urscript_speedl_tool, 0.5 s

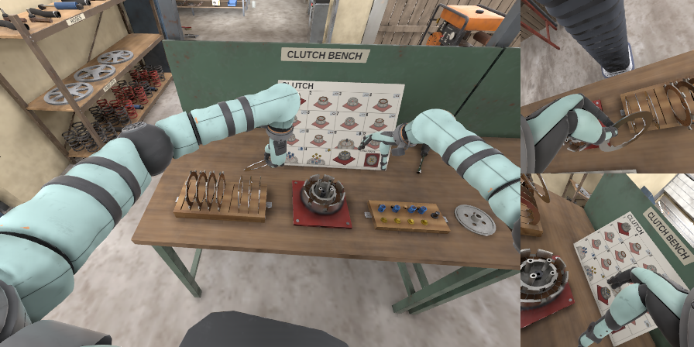R 349 486 511, 0 100 0, -39 0 92, 81, tips 13 -10 103, 18 89 104, 3 90 105. L 20 453 468, -29 77 57, -36 -64 68, 0, tips 13 -36 104, 14 -46 105, 6 -38 52. Base. Head 11 47. Camera 703, 0 74 67, 100 0 0

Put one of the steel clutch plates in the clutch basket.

speedl(in_tool([0.000, 0.000, 0.000, 0.00, 0.00, 0.00]), a=5) # right
rq_move(0) # right
set_thumb([0.000, 0.000, 0.000]) # right
set_index([0.000, 0.000, 0.000]) # right
set_middle([0.000, 0.000, 0.000]) # right
speedl(in_tool([-0.092, -0.087, -0.002, -0.63, -0.73, 0.61]), a=5) # left
rq_move(254) # left
set_thumb([0.000, 0.000, 0.000]) # left
set_index([0.000, 0.000, 0.000]) # left
set_middle([0.000, 0.000, 0.000]) # left
set_base([0.000, 0.000, 0.000])
set_head([0.00, 0.00])
